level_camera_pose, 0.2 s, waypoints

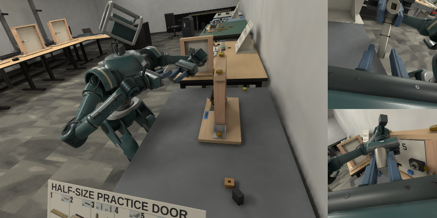R -25 280 868, 74 1 68, 67 14 -73, 20. L 2 332 904, -73 29 -62, -67 -14 73, 33. Base. Camera 1378, -7 48 88, 99 14 0
R494570467574501568567514427020 L500583476427529438433486573033 B500500500

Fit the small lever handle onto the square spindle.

R494570467574501568567514427000 L503582478
